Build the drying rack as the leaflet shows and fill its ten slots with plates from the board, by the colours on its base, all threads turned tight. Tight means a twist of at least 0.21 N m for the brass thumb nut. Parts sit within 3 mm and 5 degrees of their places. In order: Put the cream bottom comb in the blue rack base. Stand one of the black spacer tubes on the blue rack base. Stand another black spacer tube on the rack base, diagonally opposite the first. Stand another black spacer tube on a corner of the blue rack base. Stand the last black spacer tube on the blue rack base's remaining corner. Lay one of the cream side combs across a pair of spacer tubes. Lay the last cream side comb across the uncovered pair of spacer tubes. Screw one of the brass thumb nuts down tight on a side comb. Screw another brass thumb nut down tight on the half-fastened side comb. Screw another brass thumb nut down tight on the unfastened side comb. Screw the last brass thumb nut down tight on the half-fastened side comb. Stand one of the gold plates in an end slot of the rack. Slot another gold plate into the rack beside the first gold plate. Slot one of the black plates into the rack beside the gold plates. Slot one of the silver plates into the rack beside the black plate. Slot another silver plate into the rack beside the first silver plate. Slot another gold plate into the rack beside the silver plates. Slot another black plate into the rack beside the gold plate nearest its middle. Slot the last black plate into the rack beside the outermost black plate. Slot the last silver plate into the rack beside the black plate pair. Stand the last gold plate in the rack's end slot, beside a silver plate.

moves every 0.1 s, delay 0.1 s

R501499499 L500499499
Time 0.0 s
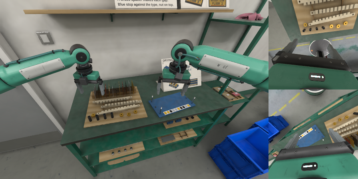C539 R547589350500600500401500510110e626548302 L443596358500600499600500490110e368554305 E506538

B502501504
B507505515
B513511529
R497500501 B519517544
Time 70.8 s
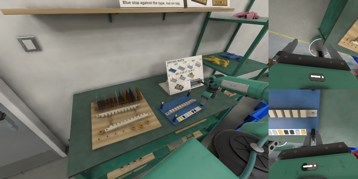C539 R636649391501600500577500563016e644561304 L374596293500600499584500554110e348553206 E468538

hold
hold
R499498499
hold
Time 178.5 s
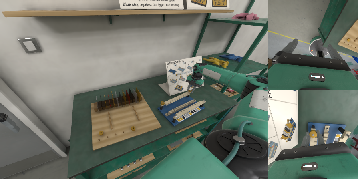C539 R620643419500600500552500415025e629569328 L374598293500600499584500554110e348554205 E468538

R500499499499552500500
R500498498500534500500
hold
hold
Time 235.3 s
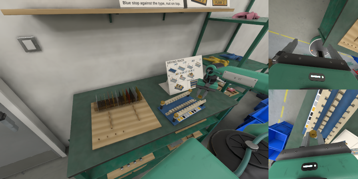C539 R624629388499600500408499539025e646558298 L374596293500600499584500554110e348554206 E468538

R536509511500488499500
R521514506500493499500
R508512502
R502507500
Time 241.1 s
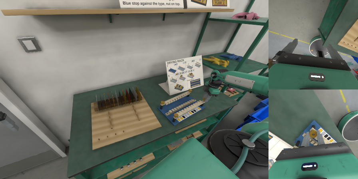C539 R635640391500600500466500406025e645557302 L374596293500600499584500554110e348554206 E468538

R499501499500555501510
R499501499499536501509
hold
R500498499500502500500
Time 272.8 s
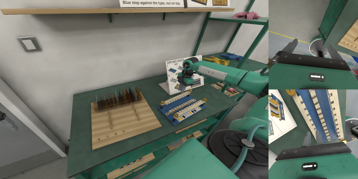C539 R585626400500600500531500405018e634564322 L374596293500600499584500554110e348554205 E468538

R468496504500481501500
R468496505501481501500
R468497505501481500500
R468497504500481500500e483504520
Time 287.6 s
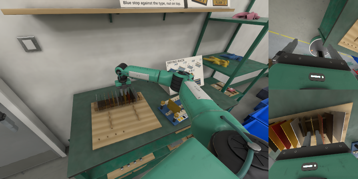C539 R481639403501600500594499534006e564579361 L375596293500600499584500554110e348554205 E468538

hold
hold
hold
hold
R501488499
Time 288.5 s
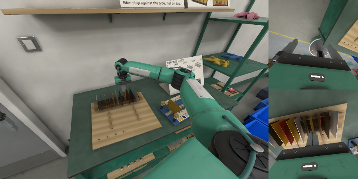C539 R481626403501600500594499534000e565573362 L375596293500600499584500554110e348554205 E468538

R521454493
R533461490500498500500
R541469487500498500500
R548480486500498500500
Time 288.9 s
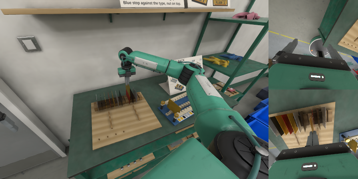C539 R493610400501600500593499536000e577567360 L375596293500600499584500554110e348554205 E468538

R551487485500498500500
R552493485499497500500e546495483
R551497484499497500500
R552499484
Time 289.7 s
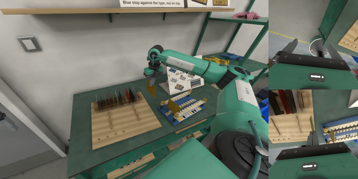C539 R535606388500600500590500543000e616565341 L374596293500600499584500554110e348554205 E468538

R551500484
R551499484500498500500
R551499484500497500500
R551501484500497500500
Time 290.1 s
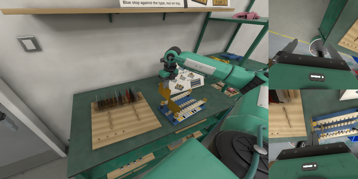C539 R554606383500600500589500545000e627564330 L374596293500600499584500554110e348554205 E468538

R549504485500498500500
R542516487500498500500
R532527490
R519530494
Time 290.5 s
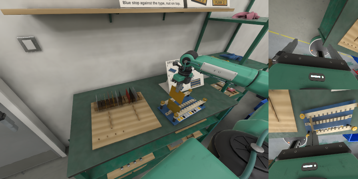C539 R574613378500600500587500549000e641560311 L374596293500600499584500554110e348554206 E468538

R508525497
R501516499
R500509499
R499502499500500500500
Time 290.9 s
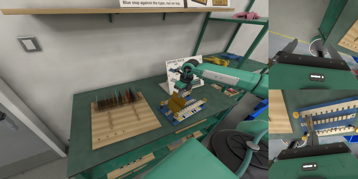C539 R577621377500600500587500549000e642560310 L374596293500600499584500554110e348554206 E468538

hold
hold
R500499499
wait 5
R500501498
R500503498
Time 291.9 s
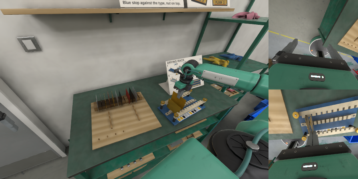C539 R576621377500600500587500549000e641560310 L374596293500600499584500554110e348554206 E468538

R500504499
R500503499
R500503499
R500503499
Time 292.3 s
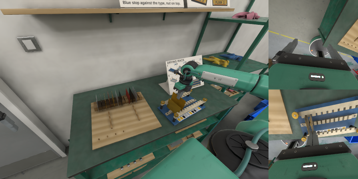C539 R577623377500600500587500549000e641560310 L374596293500600499584500554110e348554206 E468538

R500502499
R499501499
hold
R500499498
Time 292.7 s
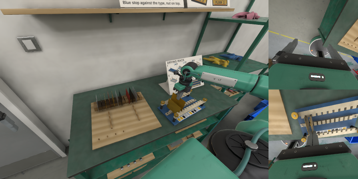C539 R576624377500600500587500549000e641560310 L374596293500600499584500554110e348554206 E468538

R500499498
hold
R500499499
hold
R500503499
R500510499
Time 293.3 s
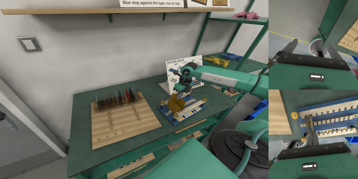C539 R577624377500600500587500549000e641560310 L374596293500600499584500554110e348554206 E468538

R500516499
R500518499
R500516499
R500512499
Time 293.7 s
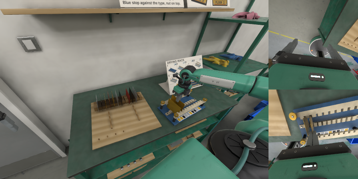C539 R577630377500600500587500549000e641560311 L374596293500600499584500554110e348554206 E468538

R500509498
R500507498
R499504499
hold
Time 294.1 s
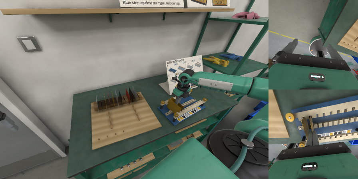C539 R577636377500600500587500549000e640560312 L374596293500600499584500554110e348554206 E468538

R500500499
hold
hold
R500500499500500500513
hold
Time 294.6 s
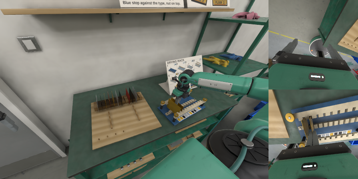C539 R577636377500600500587500549006e640560312 L374596293500600499584500554110e348554206 E468538

hold
hold
hold
hold
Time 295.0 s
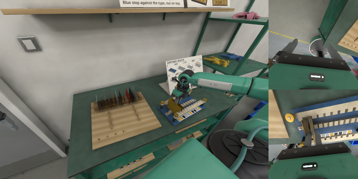C539 R577636377500600500587500549013e640560312 L374596293500600499584500554110e348554206 E468538

hold
R500487499
R498476500
R484471505
R468474511500502500505
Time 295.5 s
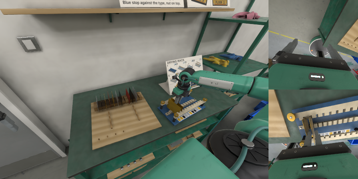C539 R576630377500600500587500549013e640560313 L374596293500600499584500554110e348554206 E468538

R456481516500503500500
R452488518500503500500
R450493519500502500500e467509543
R450494519500503500500e464507542
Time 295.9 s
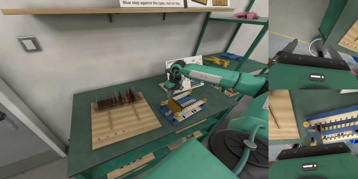C539 R558623384500600500589500545018e629565328 L374596293500600499584500554110e348554205 E468538

R449495519501503500500e462504540
R450496518501503500500e458507538
R449495519501503500500e456506536
R449497519500503500500
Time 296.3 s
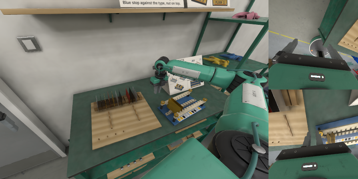C539 R537622393500600500591500542018e613567343 L374596293500600499584500554110e348554205 E468538

R450497519500503500500
R450497518501502500500
R449498519501503500500
R450500519501503500500
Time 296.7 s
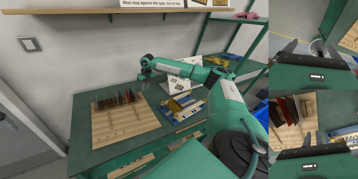C539 R516621400501600500592499538018e593569354 L375596293500600499584500554110e348554205 E468538

R451505518501503500500
R457511516501502501500
R472517510
R488519504
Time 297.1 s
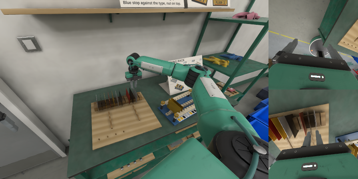C539 R496624408501600500594500534018e576572360 L375596293500600499584500554110e348554205 E468538

R498513500
hold
R502500500500501500500
hold
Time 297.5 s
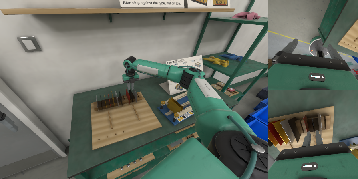C539 R495629408500600500594500534018e575573360 L375596293500600499584500554110e348554205 E468538

hold
hold
hold
hold
R500510499
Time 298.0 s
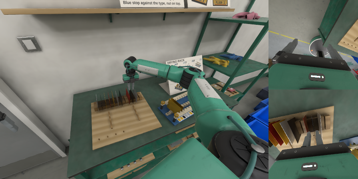C539 R495629409500600500594500534018e575573360 L375596293500600499584500554110e348554205 E468538

R500521499
R501524499e496508500
R501518499e497505500
R500510499
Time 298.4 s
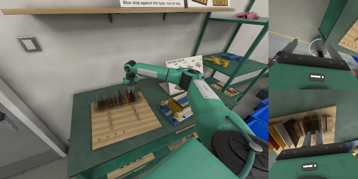C539 R495637409501600500594500534018e575576360 L375596293500600499584500554110e348554205 E468538

hold
hold
R501498499500500500482
hold
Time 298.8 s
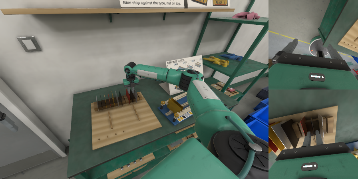C539 R495639409500600500594500534013e575576360 L375596293500600499584500554110e348554205 E468538

hold
R500499499
hold
hold
R501487499
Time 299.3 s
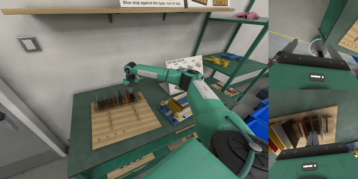C539 R495639409500600500594500534000e575576360 L375596293500600499584500554110e348554205 E468538

R501474499
R501461498
R504457497
R513453495500499500500
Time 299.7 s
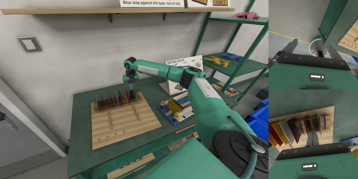C539 R495625408500600500594500534000e576571360 L375596293500600499584500554110e348554205 E468538

R523454492500498500500
R534461488500498500500
R543470485500498500500
R549481483500498500500
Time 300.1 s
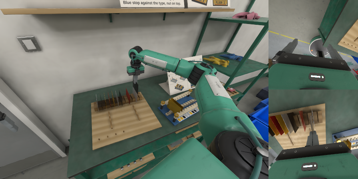C539 R506610405500600500593500536000e584566358 L375596293500600499584500554110e348554205 E468538

R551489482500497500500
R552494481499497500500
R552497481499497499500
R552500481500497499500
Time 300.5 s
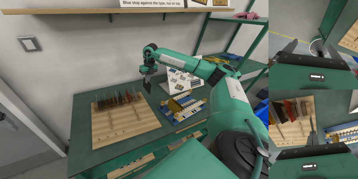C539 R526606398500600500592500539000e603565350 L375596293500600499584500554110e348554205 E468538

R551500481500497500500
R552499481499497500500
R552499481
R551499482500498500500
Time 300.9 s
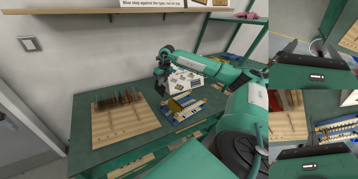C539 R551606390500600500590500544000e624564333 L374596293500600499584500554110e348554205 E468538

R551499482500497500500
R551500481500497500500
R550504481500497499500
R544516484
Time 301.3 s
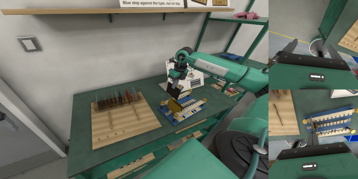C539 R569607384500600500588500547000e635562321 L374596293500600499584500554110e348554205 E468538

R534527488500498500500e516499474
R519530493e509502485
R507525496
R501516498
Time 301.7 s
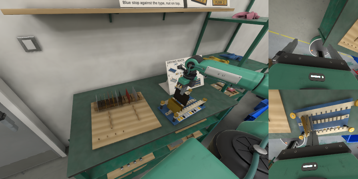C539 R581618380500600500587500549000e642561308 L374596293500600499584500554110e348554206 E468538

R500509498
hold
R500499499500500500500
hold
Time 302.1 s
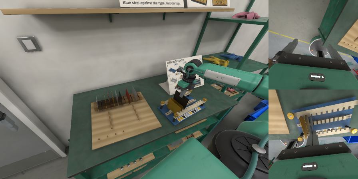C539 R582621380500600500587500549000e642561308 L374596293500600499584500554110e348554206 E468538

hold
hold
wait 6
R500502499
R500504499
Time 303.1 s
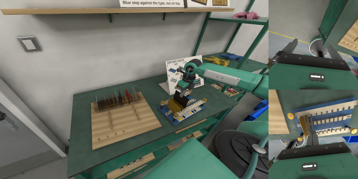C539 R582621380500600500587500549000e642561309 L374596293500600499584500554110e348554206 E468538

R500504499
R500502498
R500503498
R500503498
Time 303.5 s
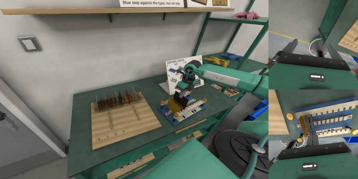C539 R582623380500600500587500549000e642561309 L374596293500600499584500554110e348554206 E468538

R500503499
hold
R499500499
hold
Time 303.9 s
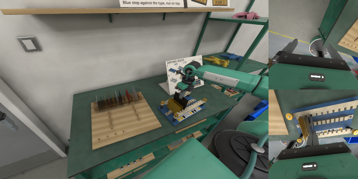C539 R582624380500600500587500549000e642561309 L374596293500600499584500554110e348554206 E468538

hold
hold
R500506499
R500514499
R500518499
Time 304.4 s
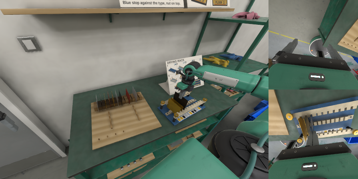C539 R582626380500600500587500549000e642561309 L374596293500600499584500554110e348554206 E468538

R500517499
R501514498
R500511499
R500508499
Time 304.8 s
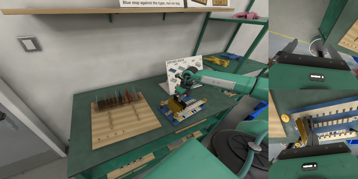C539 R582633380500600500587500549000e641561310 L374596293500600499584500554110e348554206 E468538

R500506499
R500503499
hold
hold
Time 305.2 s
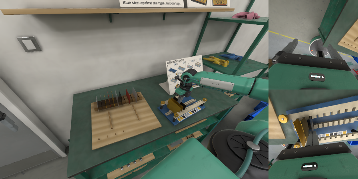C539 R582636380500600500587500549000e641561310 L374596293500600499584500554110e348554206 E468538

R499500499500500500513
hold
hold
hold
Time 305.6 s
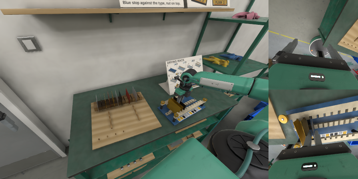C539 R582636380501600500587500549013e641561311 L374596293500600499584500554110e348554206 E468538

hold
hold
R500487499
R498476500
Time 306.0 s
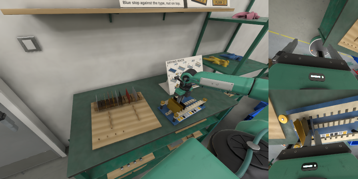C539 R582636380500600500587500549013e641561310 L374596293500600499584500554110e348554206 E468538

R485471504500501500500
R470474510500502500505
R458481516500502500500
R453488519500503500500
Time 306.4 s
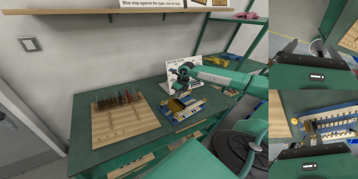C539 R571624384500600500588500547018e637562318 L374596293500600499584500554110e348554206 E468538

R451493518500503500500
R450494518500503500500
R451495518500503500500e465503540
R450496519501503500500
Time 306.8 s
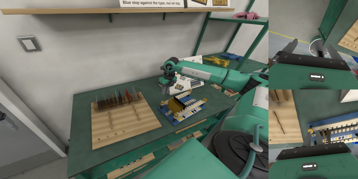C539 R553622391500600499590500543018e627565330 L374596293500600499584500554110e348554205 E468538

R450495519501503500500
R450497518500503500500
R450497519500503500500
R451497519501502500500
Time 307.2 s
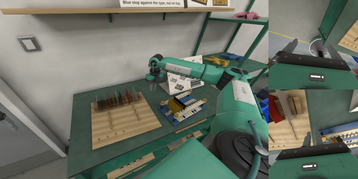C539 R532621399501600499592500539018e611566345 L374596293500600499584500554110e348554205 E468538

R451498518501502500500
R451501518501503500500
R453506518501503500500
R457511516
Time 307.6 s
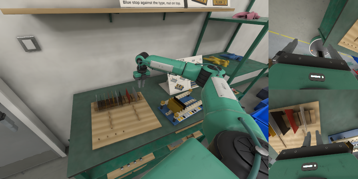C539 R509622408501600500594499535018e587568357 L375596293500600499584500554110e348554205 E468538

R473516510500501500500
R489518504500501501500
R499513500501501501500
hold
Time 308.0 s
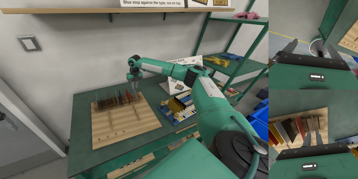C539 R502629411501600500594500534018e580571359 L375596293500600499584500554110e348554205 E468538

hold
hold
hold
hold
